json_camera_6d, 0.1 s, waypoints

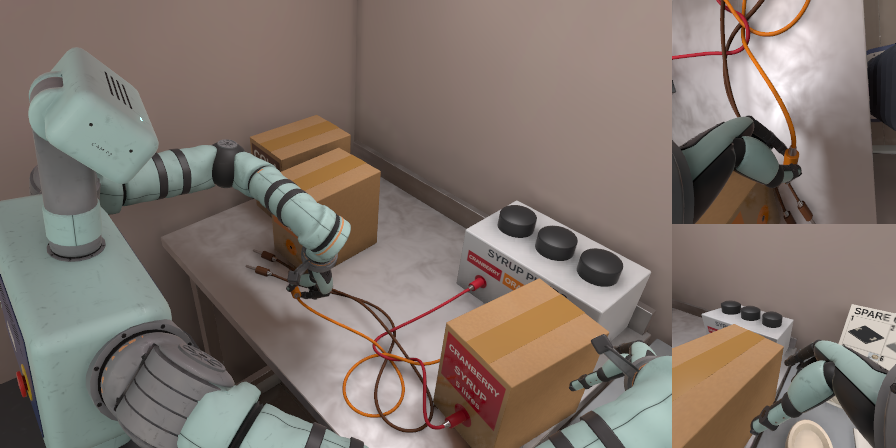R 359 199 770, -38 38 85, 78 -37 51, 54, tips 13 -5 105, 13 85 105, 6 37 62. L -78 132 1095, -70 31 65, -69 -54 -48, 6, tips 13 -27 104, 13 -52 105, 5 -38 53. Base. Camera 828, 0 -80 -60
{"right": {"position": [0.359, 0.199, 0.770], "rotation": [-0.507, -0.848, 0.154, 0.776, -0.371, 0.510], "gripper": 0.054, "thumb": [0.013, -0.005, 0.105], "index": [0.013, 0.085, 0.105], "middle": [0.006, 0.037, 0.062]}, "left": {"position": [-0.078, 0.132, 1.095], "rotation": [-0.194, 0.784, -0.590, -0.692, -0.536, -0.484], "gripper": 0.006, "thumb": [0.013, -0.027, 0.104], "index": [0.013, -0.052, 0.105], "middle": [0.005, -0.038, 0.053]}, "base": [0.000, 0.000, 0.000]}

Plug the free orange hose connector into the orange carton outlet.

{"right": {"position": [0.359, 0.200, 0.770], "rotation": [-0.507, -0.848, 0.154, 0.776, -0.371, 0.509], "gripper": 0.053, "thumb": [0.013, -0.005, 0.105], "index": [0.013, 0.085, 0.105], "middle": [0.006, 0.037, 0.062]}, "left": {"position": [-0.093, 0.113, 1.121], "rotation": [-0.415, 0.732, -0.541, -0.658, -0.652, -0.378], "gripper": 0.000, "thumb": [0.014, -0.039, 0.101], "index": [0.015, -0.041, 0.102], "middle": [0.005, -0.038, 0.053]}, "base": [0.000, 0.000, 0.001]}
